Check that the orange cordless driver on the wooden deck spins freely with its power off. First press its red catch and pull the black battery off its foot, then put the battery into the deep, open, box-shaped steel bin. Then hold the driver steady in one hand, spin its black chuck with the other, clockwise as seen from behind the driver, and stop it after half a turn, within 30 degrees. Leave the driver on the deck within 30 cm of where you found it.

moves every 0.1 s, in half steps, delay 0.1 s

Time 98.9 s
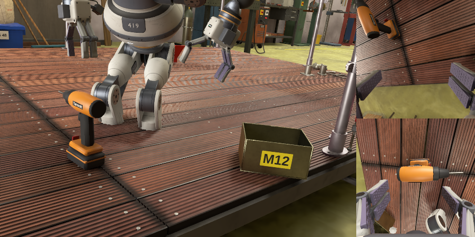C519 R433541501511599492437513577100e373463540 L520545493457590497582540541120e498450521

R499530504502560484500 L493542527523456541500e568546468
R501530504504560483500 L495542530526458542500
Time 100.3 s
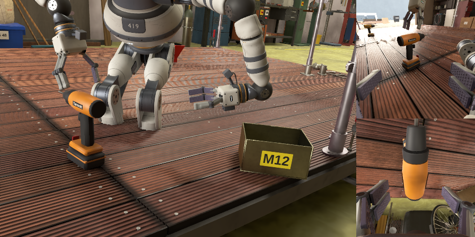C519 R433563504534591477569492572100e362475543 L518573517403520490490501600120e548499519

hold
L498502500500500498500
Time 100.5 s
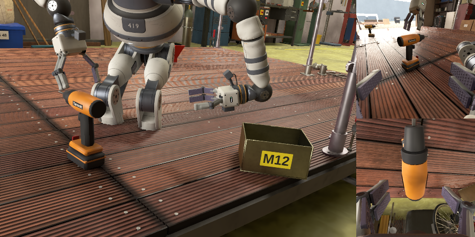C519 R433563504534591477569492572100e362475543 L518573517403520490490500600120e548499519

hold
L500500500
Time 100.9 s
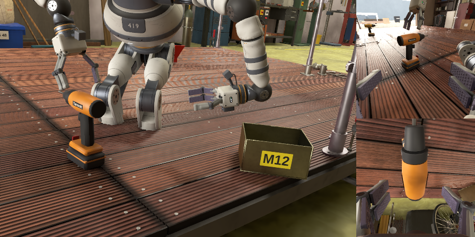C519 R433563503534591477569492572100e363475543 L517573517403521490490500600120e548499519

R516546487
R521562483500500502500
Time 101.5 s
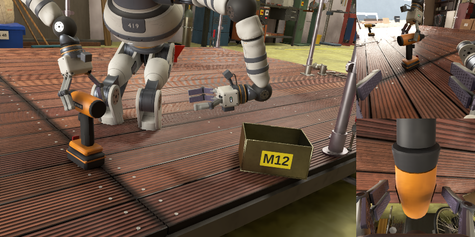C519 R439578499534592478569493572100e371485537 L517573517403521490490500600120e548499519

hold
hold
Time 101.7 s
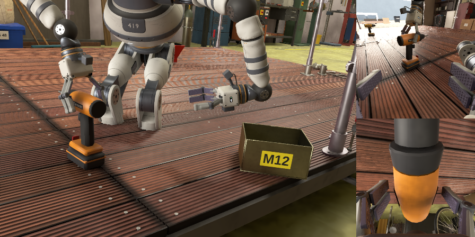C519 R439579499533591477569493572100e371486536 L517573517403521490490500600120e548499519

R498500500500500500460
R498500500500500500460
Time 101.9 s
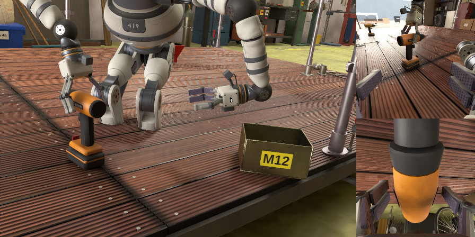C519 R439579499533591477569493572100e371486536 L517573517403521490490500600120e548499519

R500500500500500500460
hold
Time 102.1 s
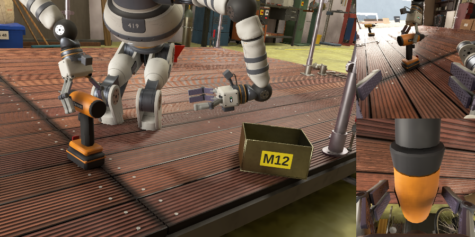C519 R439579499533591477569493572100e371486536 L517573517403521490490500600120e548499519

hold
R500500500500500500460
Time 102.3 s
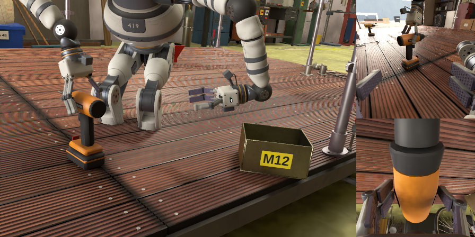C519 R439579499533591477569493572061e371486536 L517573517403521490490500600120e548499519

R500500500500500500460
R500500500500500500460
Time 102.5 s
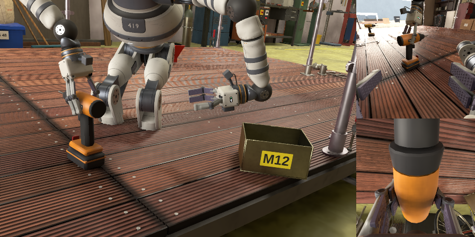C519 R439579499533591477569493572060e371486536 L517573517403521490490500600120e548499519

R500500500500500500460
R498500500500500500490
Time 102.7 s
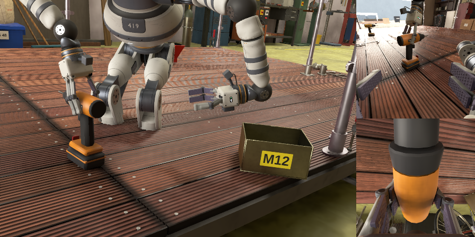C519 R439579499534591477569493572059e371486536 L517573517403521490490500600120e548499519

R498500500500500500490
R500498500500500500490
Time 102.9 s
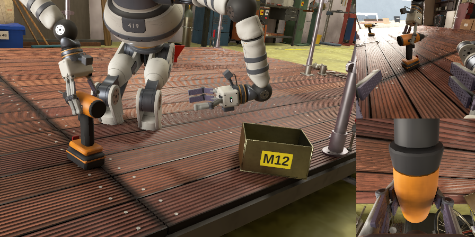C519 R439579499534591477569493572058e371486536 L517573517403521490490500600120e548499519

R500494500
R502476500500502500500
R508450502500504500500
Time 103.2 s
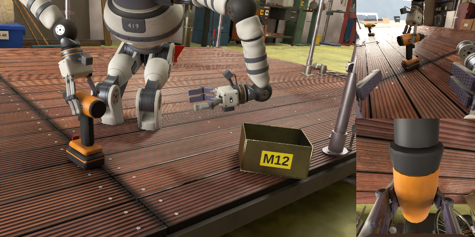C519 R439579499533591477569493572058e371486536 L517574517403521490490500600120e548499519

R528428505498512500500
R550414515498524500500
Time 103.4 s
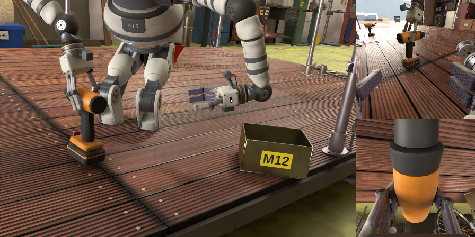C519 R440574499532592477571493570058e371484537 L517573517403521490490500600120e548499519

R567416521499530498500 L494502500
R575424523501532496500 L486502498
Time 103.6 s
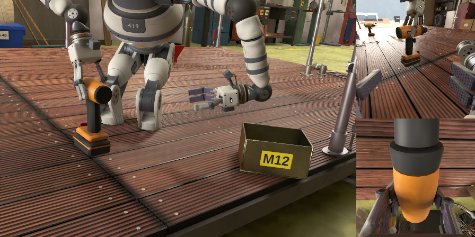C519 R446566501529592473578494562058e373479536 L517574517403521490490500600120e548499519

R575430521499534498500 L474506497
R577428524499534498500 L462508496
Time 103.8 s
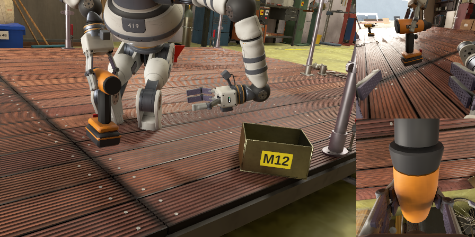C519 R455557504524592469587494549058e382474533 L514574516403521490490500600120e547499518

R574430525499534498500 L452510496
R572430525500534498500 L441512495
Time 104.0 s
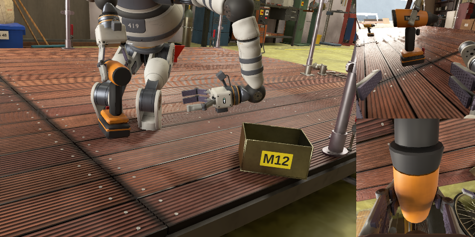C519 R461552506521592466591494540058e386472532 L511575516403521490490500600120e546499518

R573432523500534498500 L436514494
R569436522499532498500 L434514493e464506487
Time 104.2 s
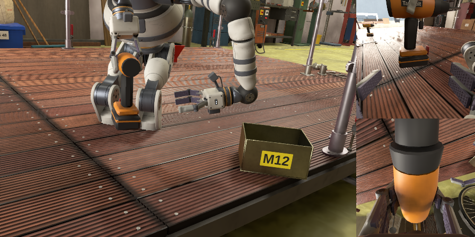C519 R470544509515592463597494525058e399467531 L502577515403521490490500600120e542500516

R557446519499526498500 L443512496e466506489
R538458514499518498500 L459508498
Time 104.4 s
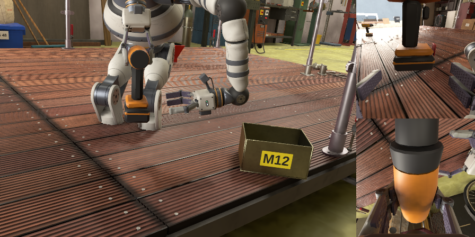C519 R477539511512592461599493514058e407464532 L496578515403521490490500600120e538500515

R518474509 L478504498
R507486504500502498500 L492500500500500500500
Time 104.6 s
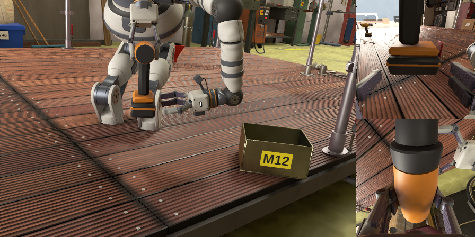C519 R479537512511591461599493511058e409463532 L494579515403521490490500600120e537500515

hold
hold
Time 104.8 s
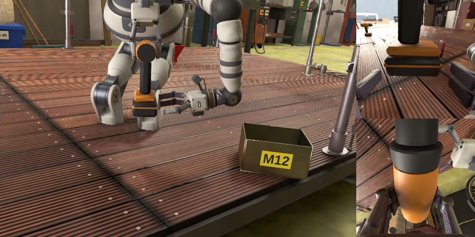C519 R480537512511591461599492510058e409463532 L493579515403521490490500600120e536500515

L500500500
L495504495497500495500
L486508490496502491500
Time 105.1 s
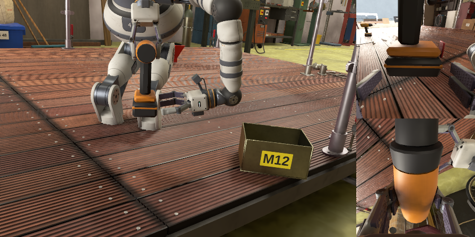C519 R480537512511591461599492510058e409463532 L493579514403521490490500600120e536500514

R500490502500500500500 L465510491
L450514493499500498500
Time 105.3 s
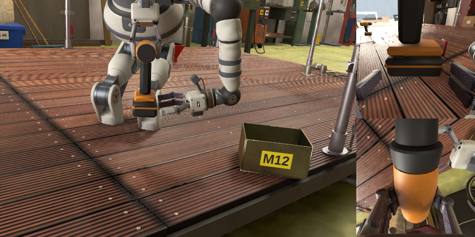C519 R480537512511591461599492510058e409463532 L492579513403523491491502600120e535499514

L450512495
L464508497
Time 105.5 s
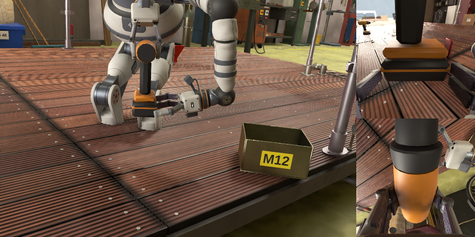C519 R480537512511591461599493510058e409463532 L486581513403524491491502600120e533500513

L478506498
L488502499
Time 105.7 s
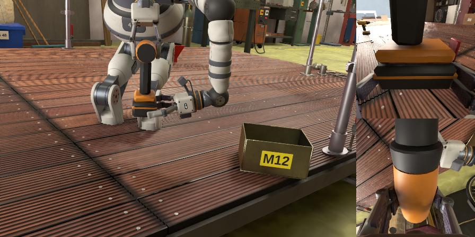C519 R480537512511591461599493510058e409463532 L482582512403524491491503600120e530501513

hold
hold
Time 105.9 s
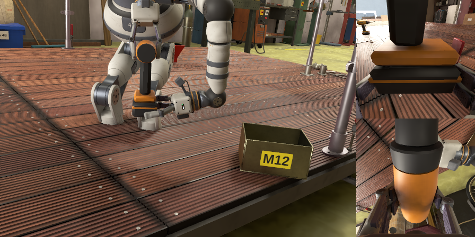C519 R480537512511591461599493510058e409463532 L481582512403524491491503600120e530501513

hold
L500500500500500500460
L500500500500500500460
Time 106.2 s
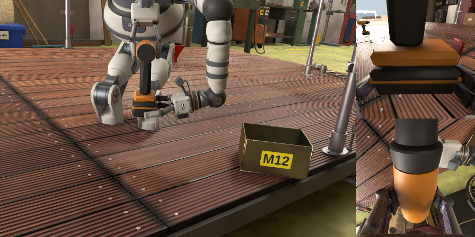C519 R480537512511591461599493510058e409463532 L481582512403524491491503600120e530501513

L500500502500500500460
L500500502500500500460
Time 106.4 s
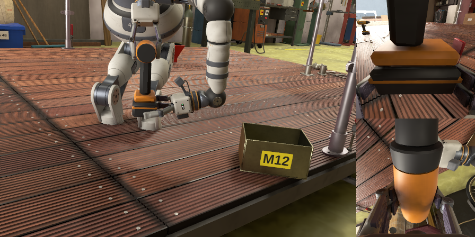C519 R480537512511591461599493510058e409463532 L481582512403524490491502600112e530501513

L500500502500500500490
L500500500498500500490
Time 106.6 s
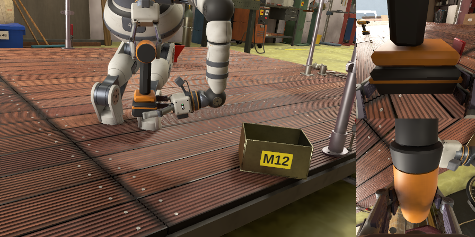C519 R480537512511591461599493510058e409463532 L481582512403524490491502600112e530501513

L500500500498500500490
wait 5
R500500500500500500540
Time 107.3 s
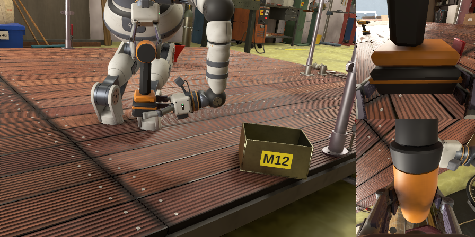C519 R480537512511591461599493510058e409463532 L481582512403524490491502600112e530501513

R500500500500500500540
R498498500500500500540
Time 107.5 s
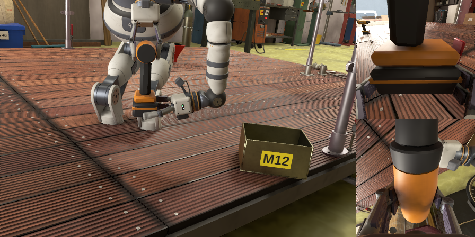C519 R480538512511591461599493510058e410463532 L481583512404524490491502600112e530501513

R498496501500500500540
R499502504500500500540 L500490500501500502500
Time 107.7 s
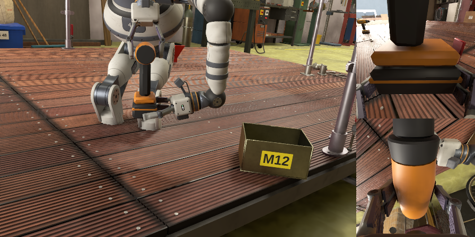C519 R480537511511591461599493510087e409463532 L481584512404526490491504599112e530502513

R500502502500500500521 L500490500
R500502502 Le493498496
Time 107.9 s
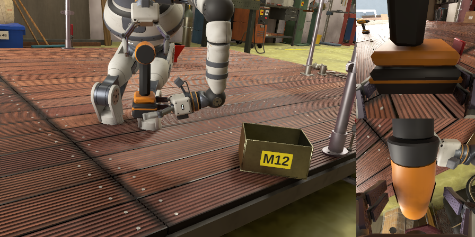C519 R480537511511591461599492510120e409463532 L481583512404526490491503600112e530501513

hold
R499492506
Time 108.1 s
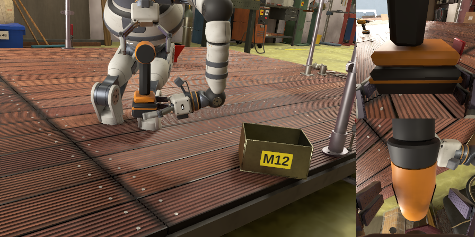C519 R480537511511591461599492511120e409463532 L481583512404525490491503600112e529501513

R497476512
R488460515502502499500
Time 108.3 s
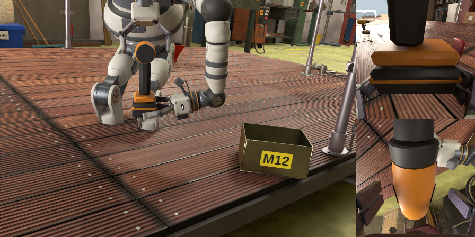C519 R480536512511591461599493510120e409463532 L481583512404525490491503600112e529501512

R475448518503506495500
R450458510510516486500
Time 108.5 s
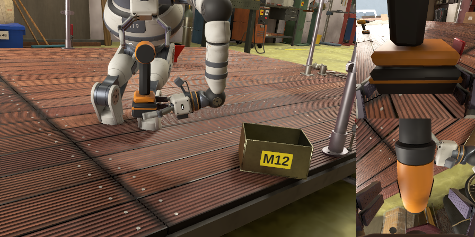C519 R478531514512591461599491509120e407461533 L481583512404525490491503600112e529501512

R425484495517526475500
R408512479523536467500
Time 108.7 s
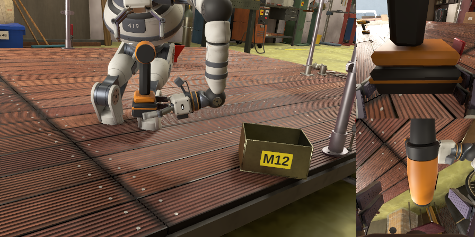C519 R470527514517592465598482499120e394459534 L481583512404525490491503600112e529501512

R408530472530542462500
R416540472534544463500
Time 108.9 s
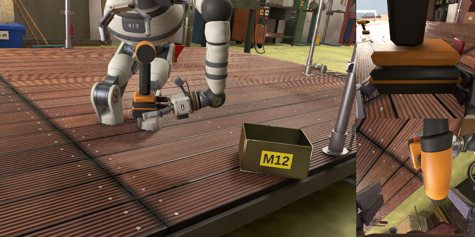C519 R460530511525593472593469482120e379465536 L481583512404525490491503600112e529501512

R432544476536544466500
R450542479537544468500
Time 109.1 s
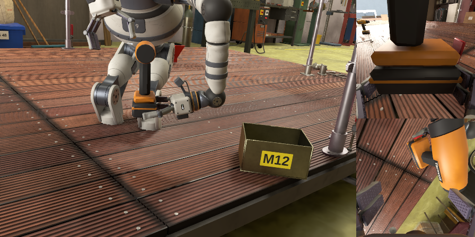C519 R452535508533592479584461463120e369472539 L481583512404525490491503600112e529501512

R463542484538544471500
R478542488540542471500
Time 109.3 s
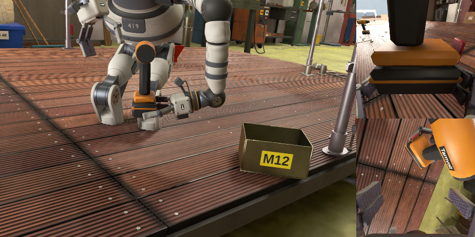C519 R448539507541590486572459445120e363478542 L481583512404525490491503600112e529501512

R494542492544542474500
R511540499545542476500
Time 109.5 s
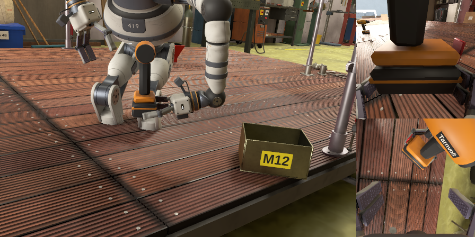C519 R447543506547588492562461432120e362481542 L481583512404525490491503600112e529501512

R526540503547540479500
R541540508549538479500
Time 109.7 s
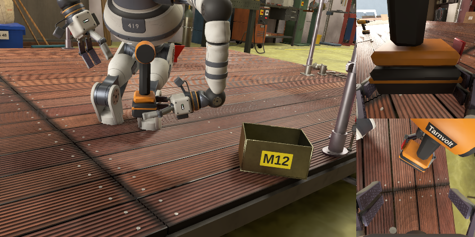C519 R449547506553585499547470417120e362486542 L481583512404525490491503600112e529501512

R557540512550536482500
R570540516551534484500
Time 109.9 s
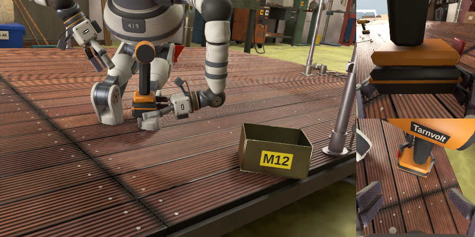C519 R455552507561579509530487406120e366494540 L481583512404526490491503600112e529501512

R584538519553532487500
R576530519544526491500
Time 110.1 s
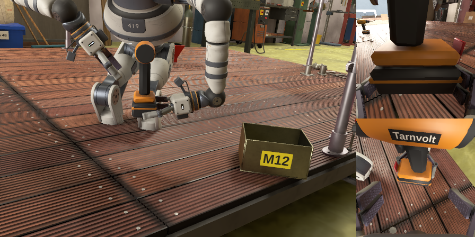C519 R464557509567573516518506402120e372500537 L481583512404526490491503600112e529501512

R558520517528518495500
R534510511515510498500
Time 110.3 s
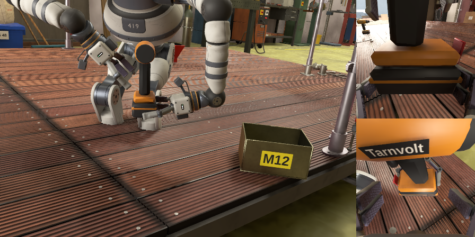C519 R471559511569569520511517402120e376503536 L481583512404525490491503600112e529501512

hold
R502500500
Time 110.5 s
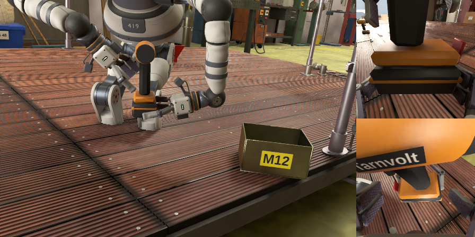C519 R473560511570568521510520403120e378504535 L481583512404525490491503600112e529501512

hold
R500500500
R503504503
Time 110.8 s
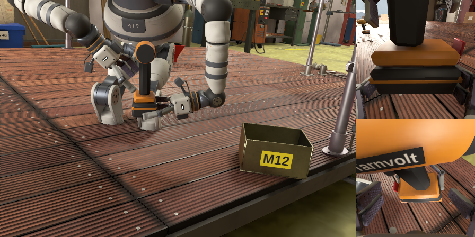C519 R473560511570568521510520402120e378504535 L481583512404525490491503600112e529501512

R511510507499500498500
R524520510
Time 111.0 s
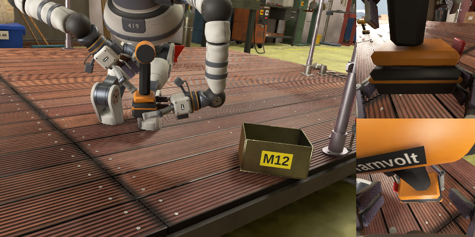C519 R474561511570568521510519402120e378504535 L481583512404525490491503600112e529501512

R536532511
R538536512
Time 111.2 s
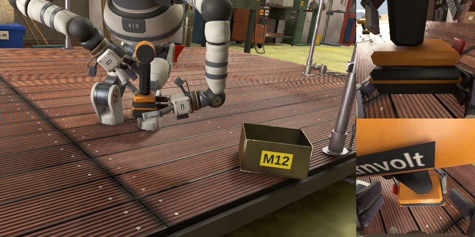C519 R477564513571568521510519402120e381506535 L481583512404525490491503600112e529501512

R532530510
R519518507
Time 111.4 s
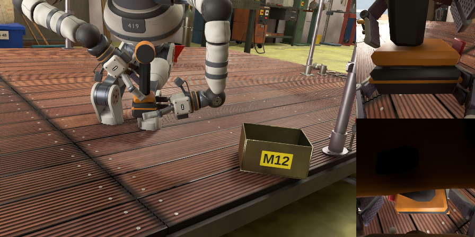C519 R480567514571568521510519402120e383508534 L481583512404526490491503600112e529501512

R512510503
hold
